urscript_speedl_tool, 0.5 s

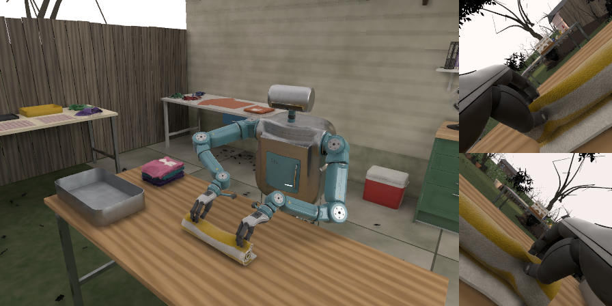R -120 716 1109, -31 86 -40, -53 -50 -69, 9, tips 16 37 123, 21 60 125, 4 62 125. L 64 716 954, -33 86 -38, 57 50 65, 12, tips 15 -35 123, 21 -61 124, 4 -62 124. Base. Camera 1576, 1 34 94, 100 -2 0

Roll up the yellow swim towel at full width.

speedl(in_tool([0.000, -0.009, -0.002, -0.07, 0.01, 0.01]), a=5) # right
rq_move(253) # right
set_thumb([0.000, 0.000, 0.000]) # right
set_index([0.000, 0.000, 0.000]) # right
set_middle([0.000, 0.000, 0.000]) # right
speedl(in_tool([0.000, 0.011, -0.002, 0.06, 0.00, 0.00]), a=5) # left
rq_move(254) # left
set_thumb([0.000, 0.000, 0.000]) # left
set_index([0.000, 0.000, 0.000]) # left
set_middle([0.000, 0.000, 0.000]) # left
set_base([0.000, 0.000, 0.000])
